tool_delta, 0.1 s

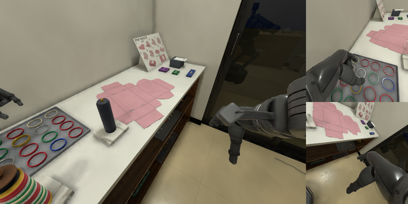R 194 288 215, 0 100 0, 0 0 100, 96, tips 15 -12 123, 21 106 124, 4 106 125, -13 107 122, -28 104 102. L -532 301 357, 46 89 6, 16 -1 -99, 40, tips 15 -9 125, 16 -84 127, 6 -43 73, -10 -40 65, -21 -39 59. Base. Camera 1266, 0 60 80, 100 0 0

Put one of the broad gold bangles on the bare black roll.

R500500500500500500500 L455504537497505505504t500508499i500492499m500500501r500500501l500500501 B500500500
